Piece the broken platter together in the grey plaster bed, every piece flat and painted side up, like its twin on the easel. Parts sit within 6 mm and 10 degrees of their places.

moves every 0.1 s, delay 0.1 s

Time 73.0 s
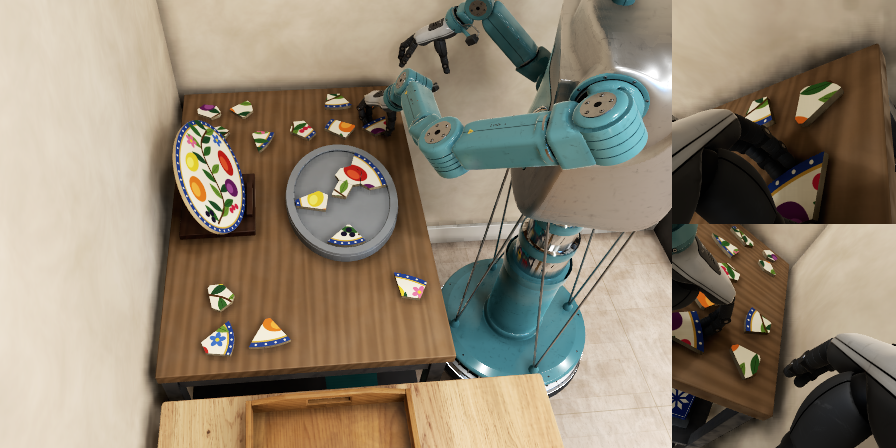C551 R562748581500600500403500524096t515488623i521606624m504606625e643739559 L532774552500600500573500431052t515487624i524420626m507421625e559708464

Lt500496500i500505500m500505500
Lt500501500i500506500m500499500
Li500506500m500499500
Li500506500
Lt500495500i500501500m500502500
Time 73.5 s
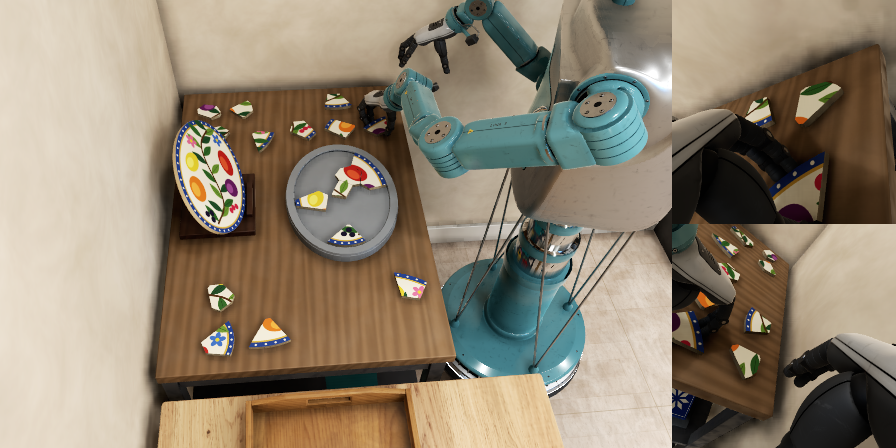C551 R562748581500600500403500524096t515488623i521606624m504606625e643739559 L532774552500600500573500431048t515487625i524427626m507422625e559708464

Lt500490499i499501499m500504499
Lt501486499i499503499m500506499
Lt501489499i499505499
Lt501489499i499507499m499506499
L500498500
L500488500
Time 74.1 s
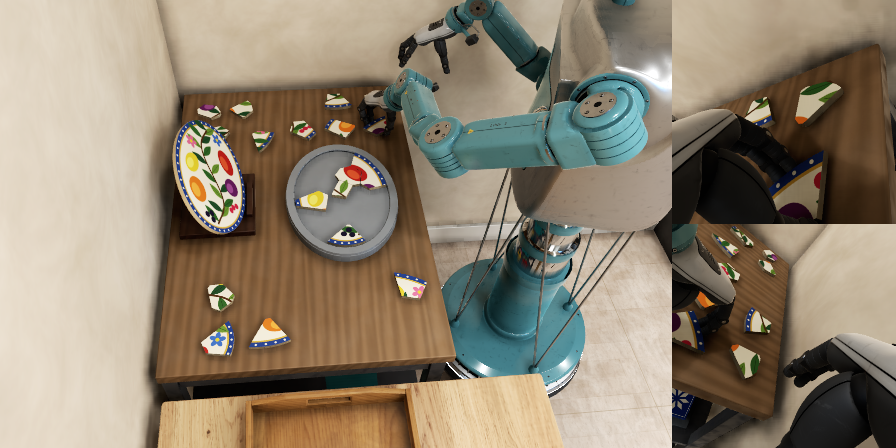C551 R562748581500600500403500524096t515488623i521606624m504606625e643739559 L532774552500600500573500431044t515484625i524426626m506425625e559708464

L499476496500502500500i500507499m500505499
L499470482500508500500
L498471466500513500500e472489456
L498480454500514500500e474489446
L498491447499515499500
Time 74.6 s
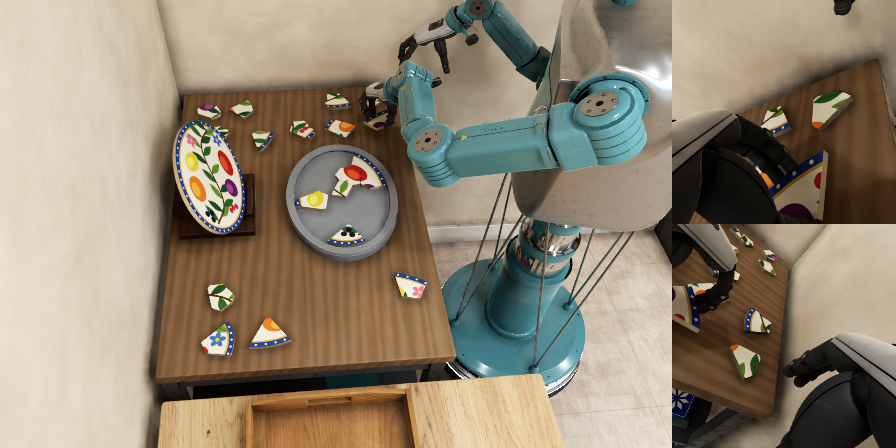C551 R562748581500600500403500524096t515488623i521606624m504606625e642739559 L531761542499600501563501422044t516484625i524427626m506425625e548703446

L498497445499515499500
L498500445500515499500
L498501445500515499500
L497501445500515500500e498481446
L497500445500515500500
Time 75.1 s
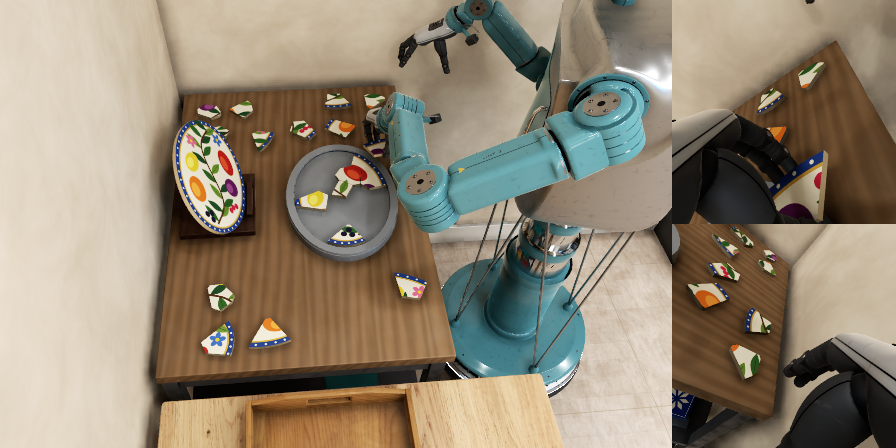C551 R562748581500600500403500524096t515488623i521606624m504606625e642739559 L531760513500600500540500408044t516485625i524427626m506425625e545697416

L498500445499515499500
L498500450499514499500
L498501458500514500500
L499501474500521500500e499480488
L499501490499529499500
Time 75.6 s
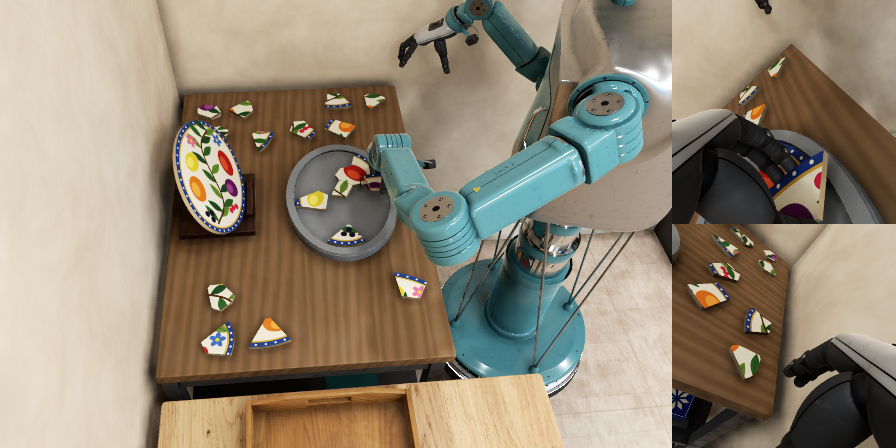C551 R562748581500600500403500524096t515488623i521606624m504606625e642739559 L530760489500600500517500401044t516485625i524427626m506425625e548689398

L498500500499534500500t499489498
L500500501499542500500
L500499501500550500500
L500500501501554499500
L500500501501554500500
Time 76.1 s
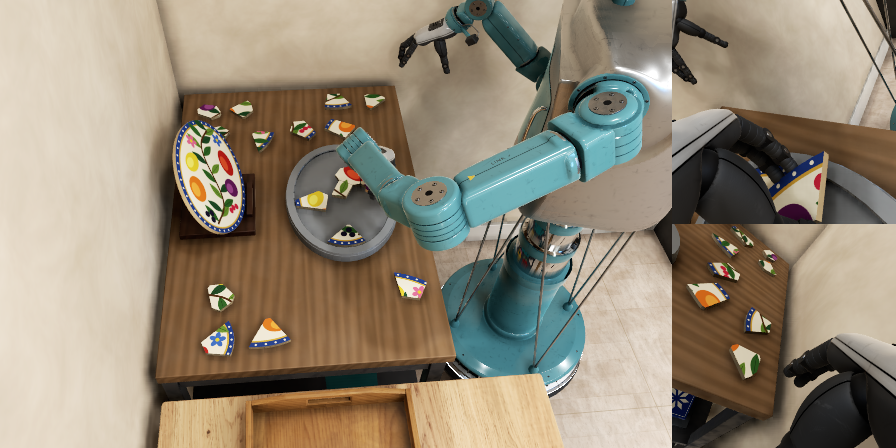C551 R562748581500600500403500524096t515488623i521606624m504606625e642739559 L530760486500600499449499414044t514485624i524427626m506425625e544688407

L501500501500554500500
L500500500499552500500t502488499i499506499
L499505500500534497500
L498511500500513493500
L499510499500503494500
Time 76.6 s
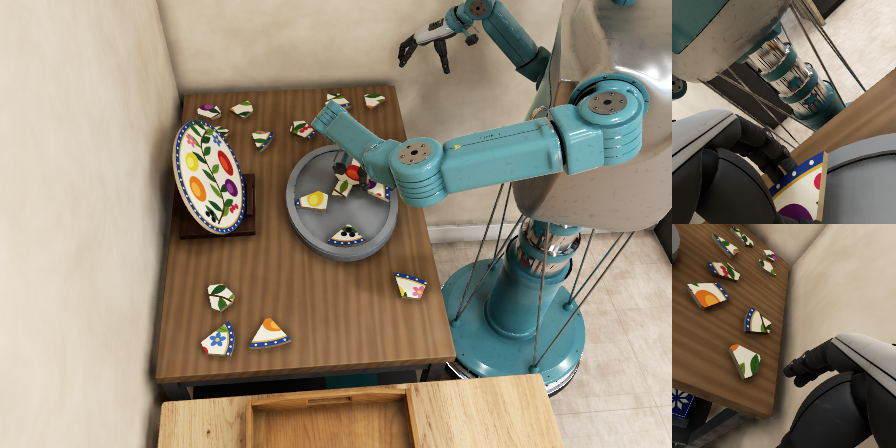C551 R562748581500600500403500524096t515488623i521606624m504606625e642739559 L530760486503600501401503485044t515485624i524427626m506425625e541690432

hold
hold
hold
L500504500499500500500
L501507500
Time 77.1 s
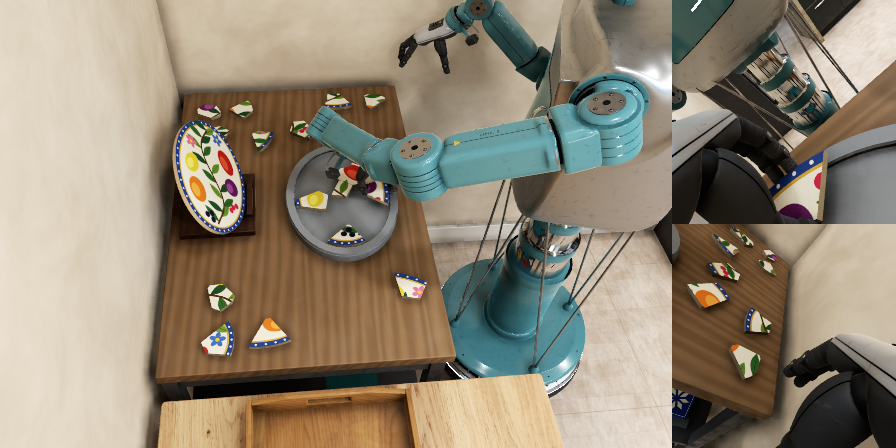C551 R562748581500600500403500524096t515488623i521606624m504606625e642739559 L530763486508600501401509487044t515485624i524427626m506425625e542692436

L501509501
L500509501
L500506500
hold
L500500500
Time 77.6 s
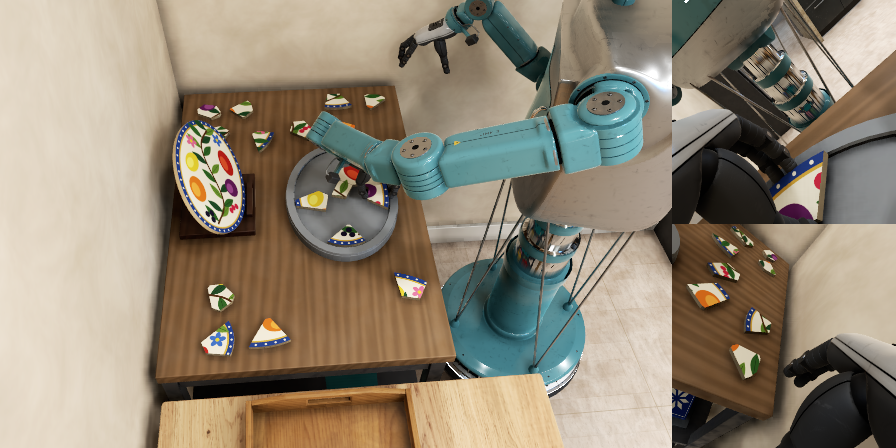C551 R562748581500600500403500524096t515488623i521606624m504606625e642739559 L530767486509600500401509487044t515485624i524427626m506425625e543695438

hold
Lt500491499i500505499m500503499
L500501500t500497500i500502500m500501500
Lt500501500i500499500m500499500
L500501500t500501500i500499500m500499500
L500500500t500501500i500498500m500498500e498496501
L500494500t500502500i500497500m500497500
L500486500t500505500i500492500m500494500
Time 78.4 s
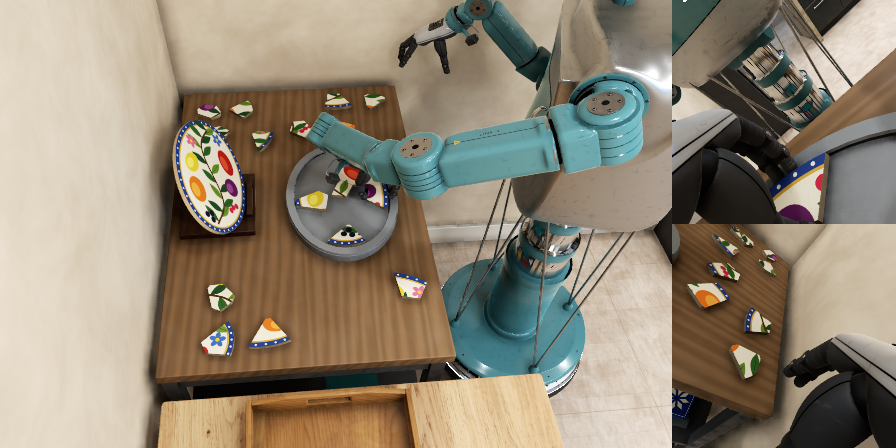C551 R562748581500600500403500524096t515488623i521606624m504606625e642739559 L530767486509600500401509487048t515487625i524425626m506423625e542693438

L500475500t500510500i500487500m500489500
L500470500t500513500i500484500m500485500
L500480500t500509500
L501493500
L500499500
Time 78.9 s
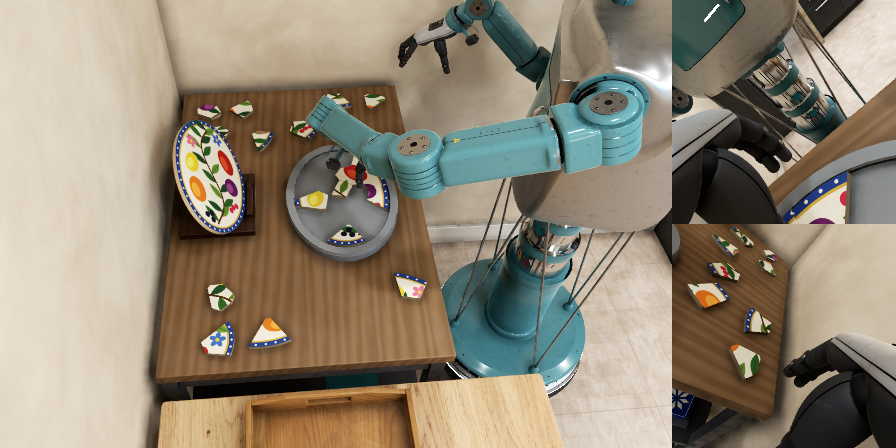C551 R562748581500600500403500524096t515488623i521606624m504606625e642739559 L530756486508600500401508487076t515499625i524408626m506408625e540689434

Lm500499500
R500498498500499500500 L500497500500499500500
R500486490500492500500e499497518 L500481498500495502500
R500476479500485500500e495495527 L500464494499490503500
R500479468500482500500 L501461483499488504500
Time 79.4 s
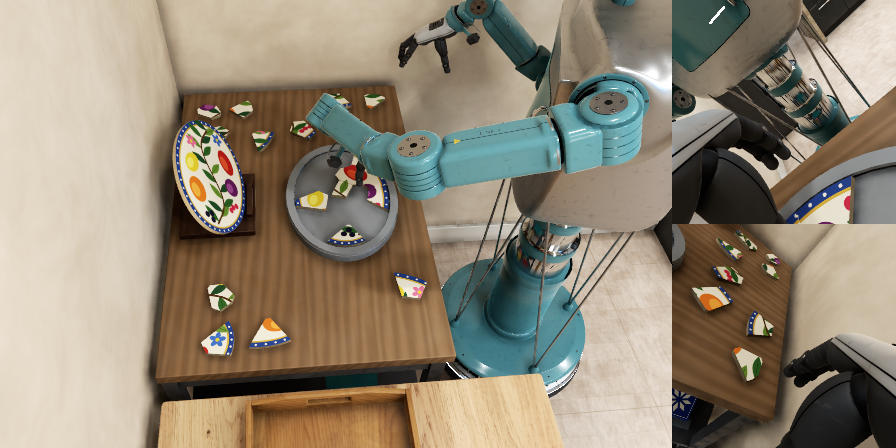C551 R562745579500600500402500520096t515488623i521606624m504606625e642739562 L530753486507600500401507484079t515501625i524407626m506406625e539687431

R500488460500481500500 L502468471499487504500e501479452
R499495456500481500500e498497510 L502481465500488503500
R500498456499481500500e498497511 L503494467500487502500
R500501460499482499500e495499502 L502500480500472501500
R500501464500484500500e493501496 L500501493500456500500
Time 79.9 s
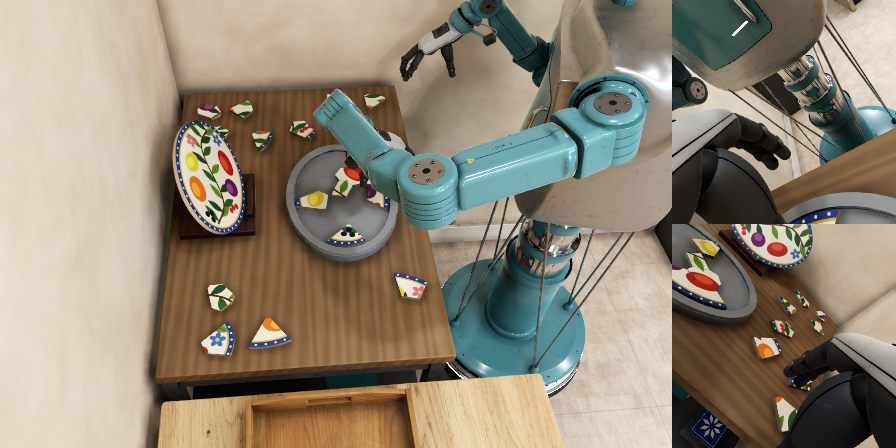C551 R562739557500600500402500482096t515488623i521606624m504606625e639737568 L531739471500600500410500457079t515501625i524406626m506406625e543678402

R500500478500491500500e495501497 L499500499500448500500
R500499493499497500500 L500500500500447500500
L500499501501450500500
L500500500501454500500
L500501500500457499500
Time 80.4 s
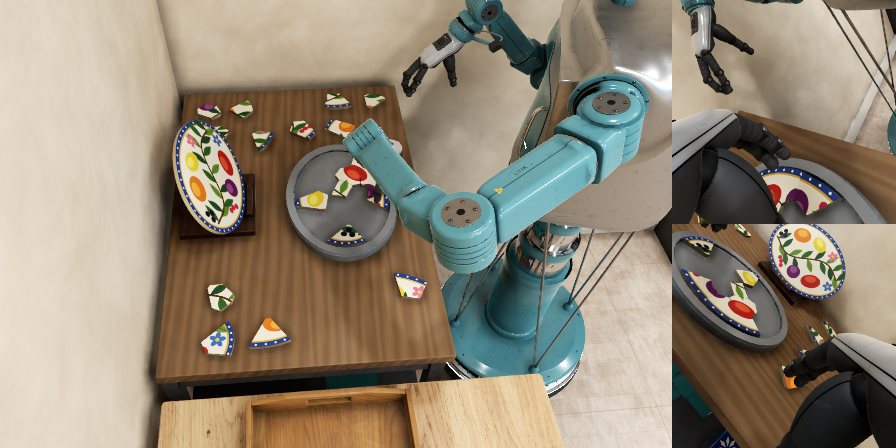C551 R562739549500600500404500470096t515488623i521606624m504606625e638737568 L531739470499600499480499402079t515501625i524406626m506406625e554676384

L501500501500459499500
L501500501500459500500e512513490
L501500500500457500500e513530495
L499500499500453500500e508533502
L498499500501465501500
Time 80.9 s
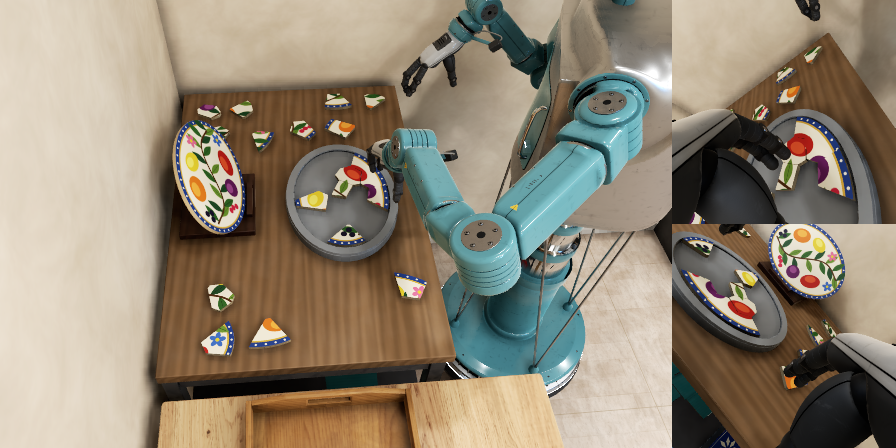C551 R562739549500600500404500471096t515488623i521606624m504606625e638737568 L532740470501600499555498417079t515501625i524406626m506406625e560684380

L498499501501484501500
R500500500
hold
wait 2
B501500499
B503501492
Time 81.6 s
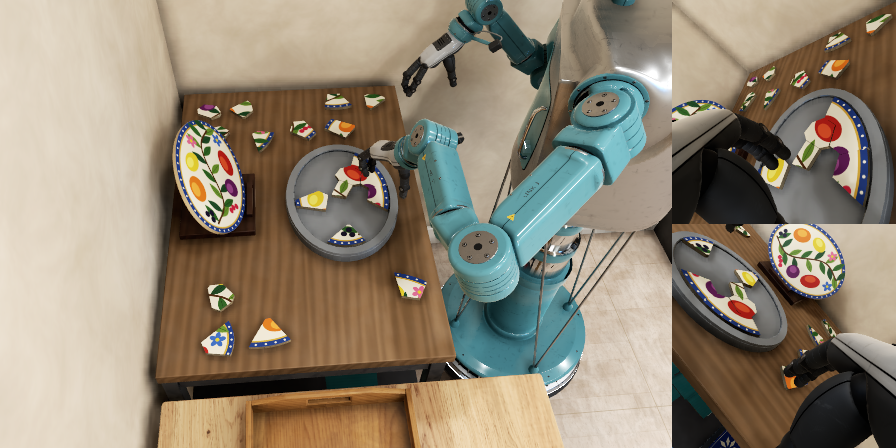C551 R562739549500600500404500471096t515488623i521606624m504606625e638737568 L531739470500600500573500432079t515501625i524406626m506406625e559686381

B506503480
B510504468
B514505457
B518506448
B520507439
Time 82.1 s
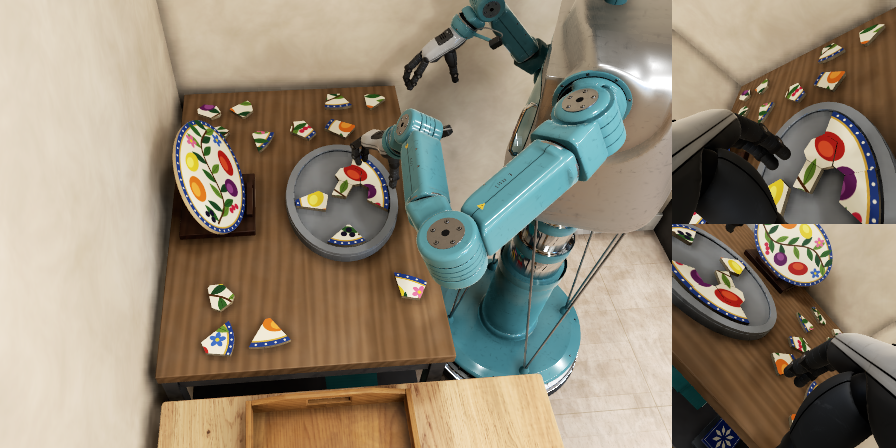C551 R564739556500600500402500480096t515488623i521606624m504606625e641737567 L526739480500600500566500425079t515501625i524406626m506406625e546686389

B522508433
B524509429
B524509426
B524508426
B524508428
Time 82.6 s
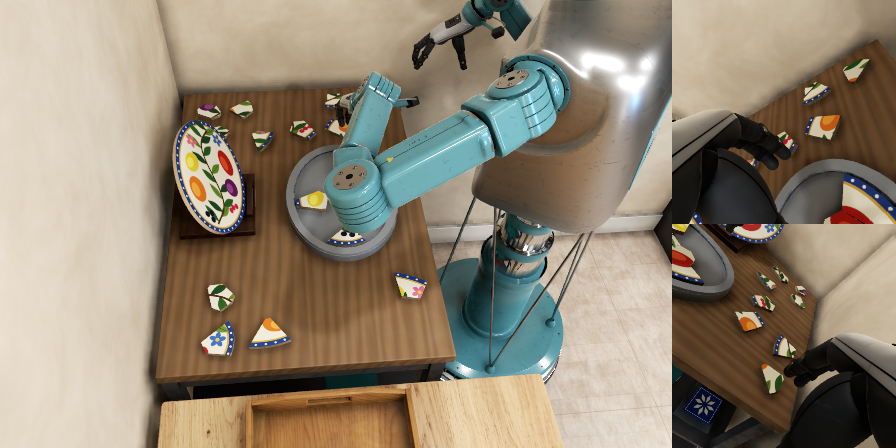C551 R572739575500600500400500509096t515488623i521606624m504606625e650737563 L514740514500600500542499409079t515501625i524406626m506406625e503686424

B523508431
B520507437
B518506445
B515505454
B511505465
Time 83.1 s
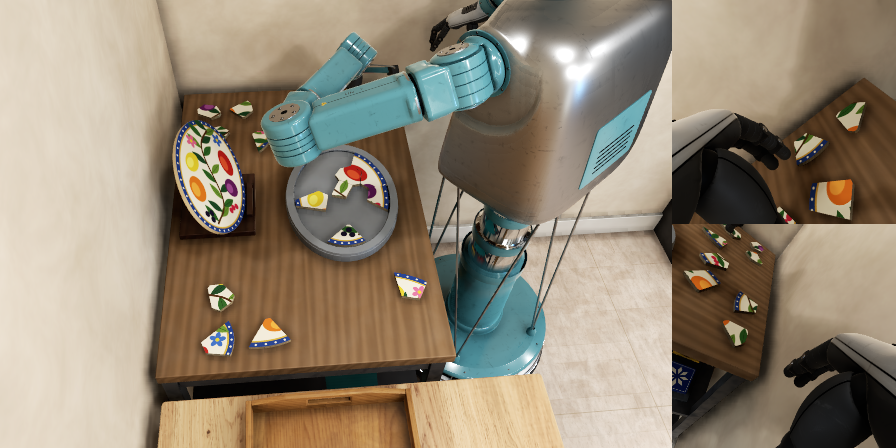C551 R584739588500600500406500533096t515488623i521606624m504606625e656737558 L512739544500600499518499402079t515501625i524406626m506406625e481686457

B507503476
B504501488
hold
hold
hold
